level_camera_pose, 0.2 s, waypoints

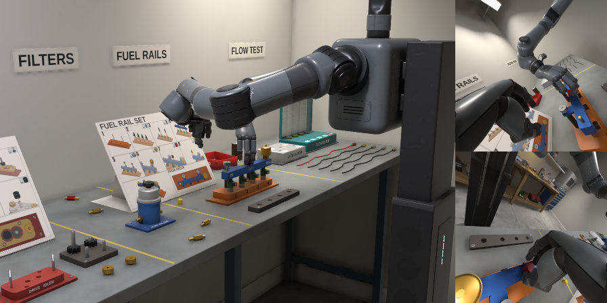R 71 421 1827, 0 100 0, 9 0 -100, 24, tips 17 27 123, 25 67 124, 6 67 124, -13 40 66. L -79 337 1741, 14 89 44, -28 46 -85, 33, tips 17 -22 123, 26 -71 125, 6 -71 125, -13 -40 67. Base. Camera 544, 0 21 98, 100 0 0
R518605707500600500509500400024t500500500i500500500m500500500r500500500 L480584685514589544472546415033t500500500i500500500m500500500r500500500 B500500500

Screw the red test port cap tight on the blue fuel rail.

R518605707500600500554500416015t500504500i500496500m500495500 L480584685514589544472546416034t501500501r500500498
